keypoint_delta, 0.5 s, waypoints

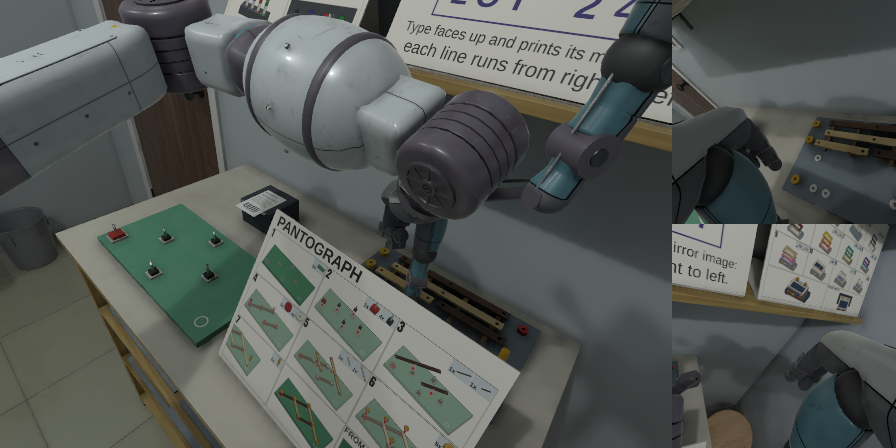R 192 87 174, 0 100 -1, 100 0 7, 119, tips 21 -14 152, 30 130 154, 6 130 155. L 117 346 401, 0 100 0, 14 0 -99, 57, tips 21 -6 156, 21 -114 156, 9 -54 93. Base. Camera 609, 3 58 81, 100 -6 0

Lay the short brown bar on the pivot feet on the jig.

R500500500t500500500 L500500500504500473496500527t501520496i501484497m500500499 B500500500
